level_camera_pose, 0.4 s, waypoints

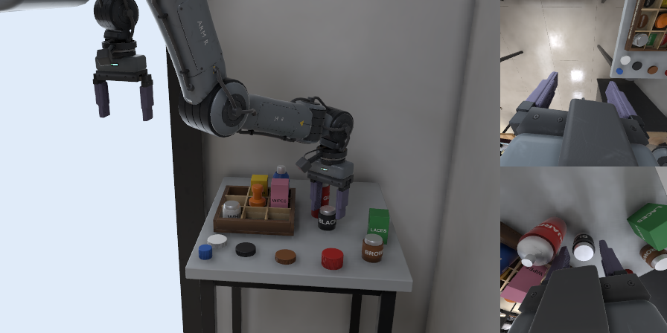R 184 506 1057, 0 100 0, 74 0 -67, 58. L -270 267 1039, 0 100 0, 96 0 -28, 94. Base. Camera 555, 0 35 94, 100 0 0
R546627514500600500574500433058 L433567510500600500596500472094 B500500500

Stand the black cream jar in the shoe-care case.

R546628514500600500574500433058
